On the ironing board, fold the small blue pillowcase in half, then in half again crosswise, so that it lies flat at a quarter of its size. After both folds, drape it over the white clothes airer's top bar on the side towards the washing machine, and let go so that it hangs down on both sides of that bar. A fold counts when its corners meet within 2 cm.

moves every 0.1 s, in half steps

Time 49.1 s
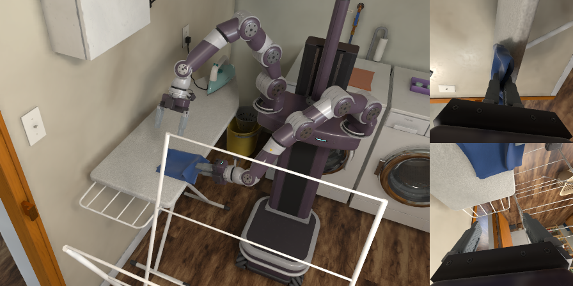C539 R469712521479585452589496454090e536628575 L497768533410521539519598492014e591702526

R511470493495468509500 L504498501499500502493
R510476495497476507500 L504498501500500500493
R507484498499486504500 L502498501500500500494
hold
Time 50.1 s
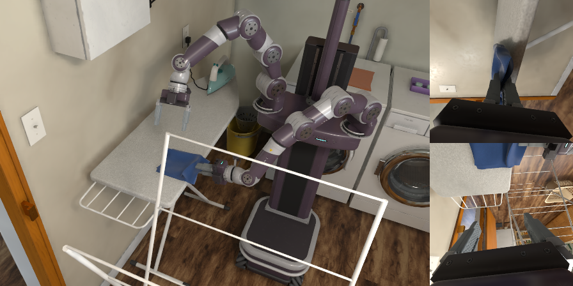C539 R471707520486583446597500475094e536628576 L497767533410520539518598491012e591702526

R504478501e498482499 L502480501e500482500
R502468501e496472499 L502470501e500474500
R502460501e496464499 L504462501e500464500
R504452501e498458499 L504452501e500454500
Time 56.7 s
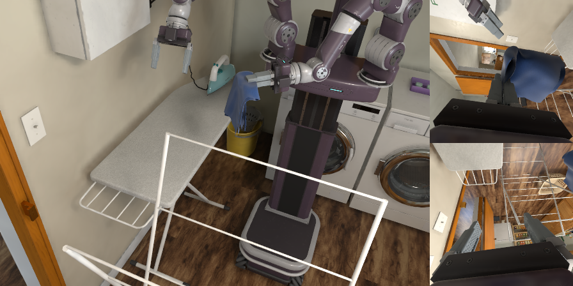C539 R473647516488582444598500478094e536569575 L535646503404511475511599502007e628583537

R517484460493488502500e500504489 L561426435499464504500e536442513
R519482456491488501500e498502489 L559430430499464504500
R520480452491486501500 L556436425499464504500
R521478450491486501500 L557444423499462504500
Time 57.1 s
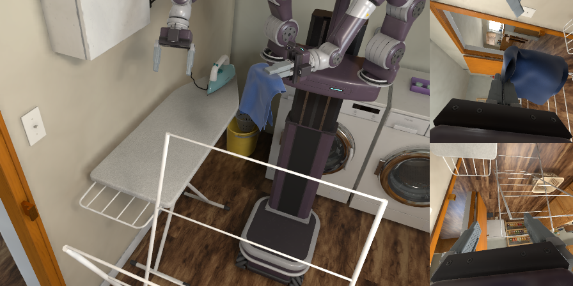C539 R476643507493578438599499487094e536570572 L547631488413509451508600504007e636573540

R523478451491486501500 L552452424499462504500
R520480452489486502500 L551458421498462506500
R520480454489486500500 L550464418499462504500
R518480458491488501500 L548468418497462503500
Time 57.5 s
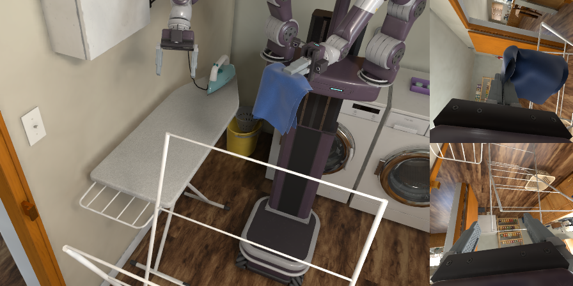C539 R480639496499574433600499498094e535572569 L557623471429506430505600504007e639571541

R518484464493490502500 L545470421497462503500
R515486471493492502500 L543472426499464504500
R512488481496494500500 L537476441499472502500
R509492488497496501500 L528482459499480502500
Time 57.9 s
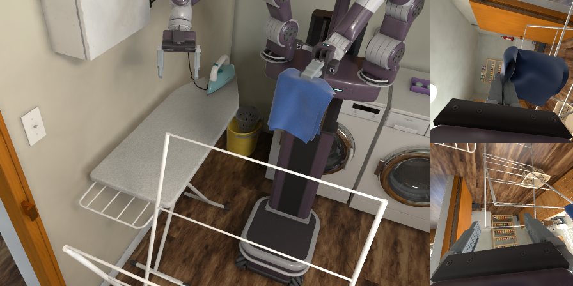C539 R483637489503571430600500504094e535572567 L565618456447504415503600503007e638570538

L519490479499488502500
hold
R504496501
hold
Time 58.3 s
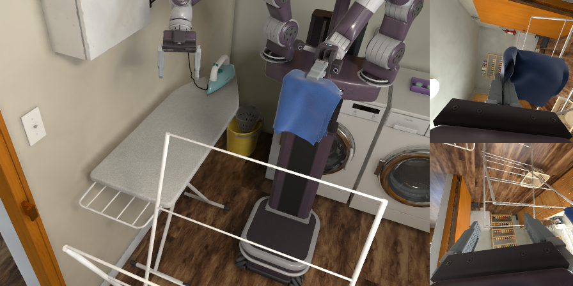C539 R483637488503571430600500505094e535573566 L567617453452504412502600503007e637571538

R504498501
hold
hold
hold
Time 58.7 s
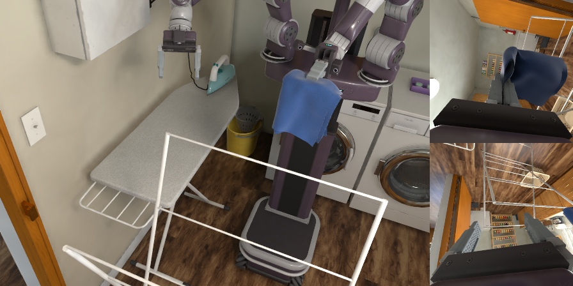C539 R483637488503571430600500505094e535573566 L567617453452504412502600503007e637571538

hold
hold
hold
hold
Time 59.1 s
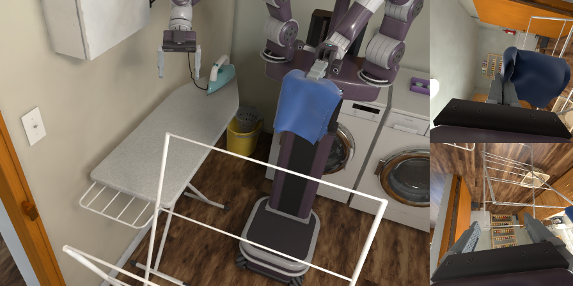C539 R483637488503571430600500505094e535573566 L567617453452504412502600503007e637571538

hold
hold
hold
hold
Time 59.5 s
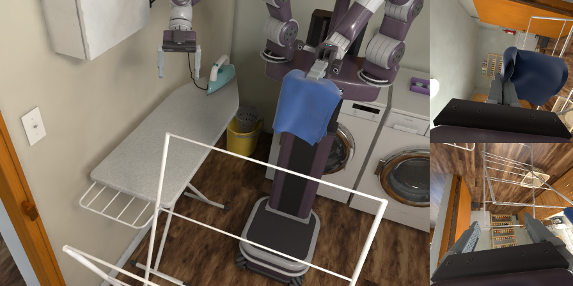C539 R483637488503571430600500505094e535573566 L567617453452504412502600503007e637571538

hold
hold
hold
hold
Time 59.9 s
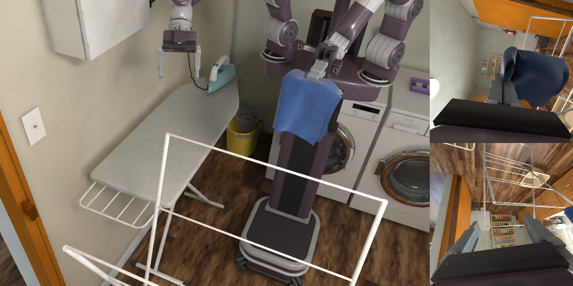C539 R483637488503571430600500505094e535573566 L567617453452504412502600503007e637571538

hold
hold
hold
hold
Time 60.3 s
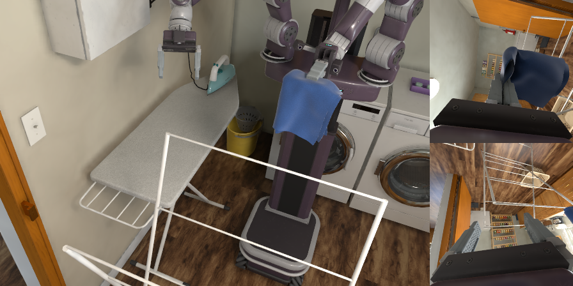C539 R483637488503571430600500505094e535573566 L567617453452504412502600503007e637571538

hold
L494498481500498500500
L483500459500496500500
L471502440500496500500
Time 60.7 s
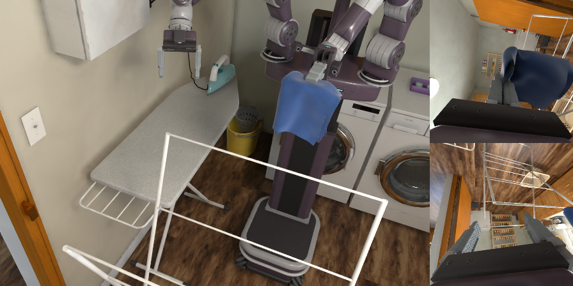C539 R483636489503571429600500505094e535573566 L566616450453504412502600503007e635572535

L466502427500494500500
L466502421499494502500
L467504423499494502500
L467510428498494499500
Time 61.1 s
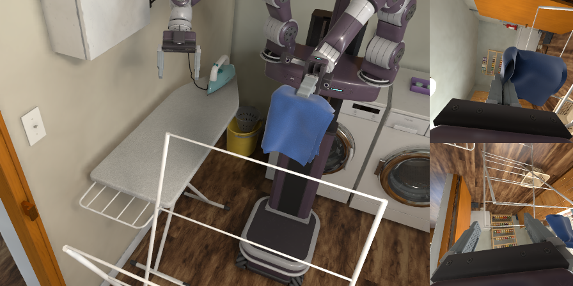C539 R483637488503571430600500505094e535573566 L557618432457504410502600504007e625578524

L468522432500494500500
L476544446500494500500
L486562463500496500500
L496572483502498501500
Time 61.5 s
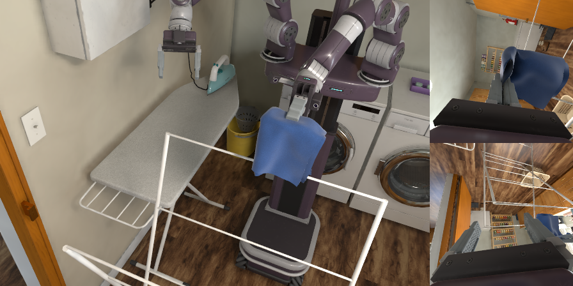C539 R483637488503571430600500505094e535572566 L551627419461505408502600504007e617589515

L501576498502500501500
L505578508503500499500
L510572512
L513560522
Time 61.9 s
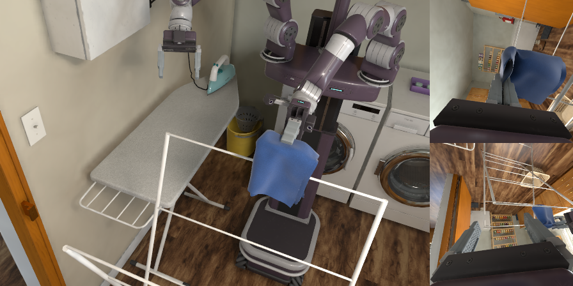C539 R483637488503571430600500505094e535572567 L551644420462506408503600506007e613597512

L516544532
L519526539
L523516545497500501500
L523514547495500502500
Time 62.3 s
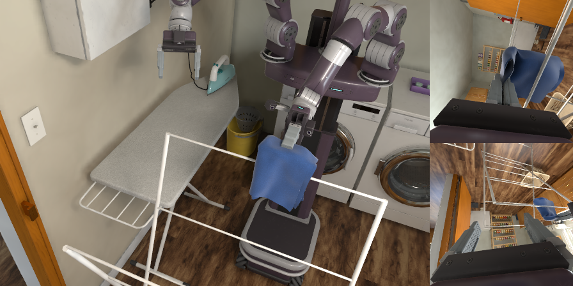C539 R483637488503571430600500505094e535572566 L554651428461506408502600505007e613598514

L522518545492500503500
L519522539490500505500
L516524536487500506500
L516528532485498507500
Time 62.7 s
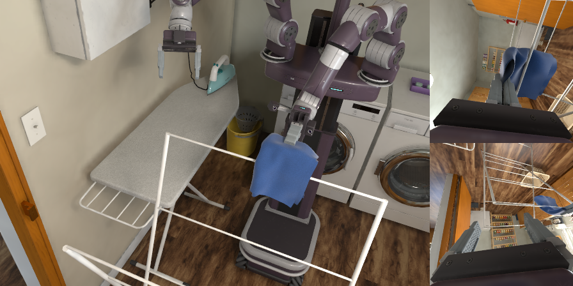C539 R483637488503571430600500505094e535573566 L558656437461498408500600498007e612601516

L517532530484498509500
L514534525482500508500
L510534519480500507500
L508534512479500509500
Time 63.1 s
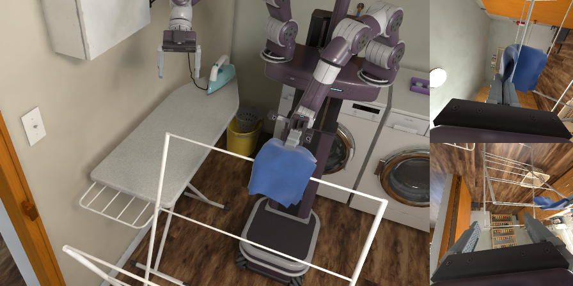C539 R483637488503571430600500505094e535572566 L560663442462484409494599485007e608612515

L508536507477500510500
L506534502477500509500
L503530499480500507500
L501526498482500508500
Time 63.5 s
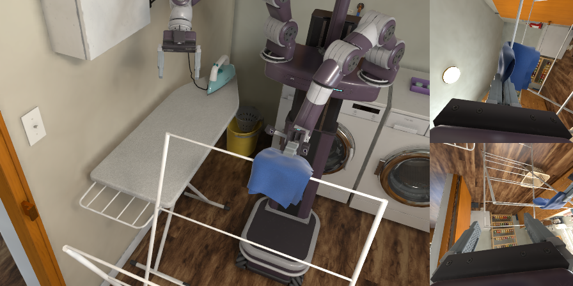C539 R483637488503571430600500505094e535572566 L560671442463467413488595470007e606628512

L501524498484500509500
L503514499490500505500
hold
hold
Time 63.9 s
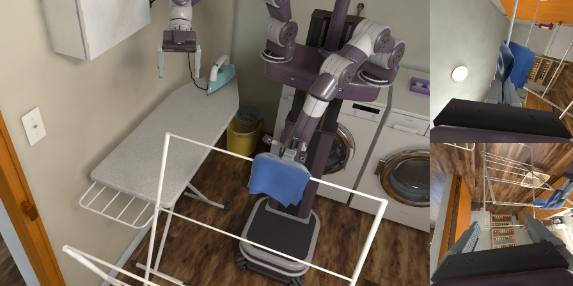C539 R483637488503571430600500505094e535572566 L560674442465459416485591462007e605636511

hold
hold
hold
L504498501
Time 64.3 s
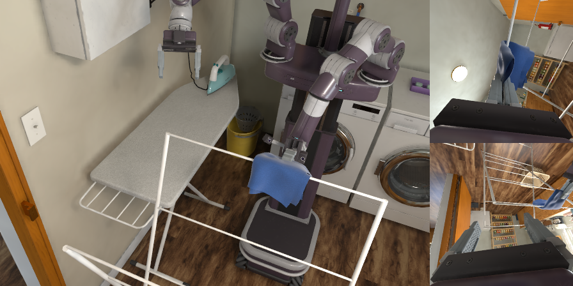C539 R483637488503571430600500505094e535572566 L560674442465459416485591462007e605636511

hold
hold
L501506496497500503500
L499514491492500503500
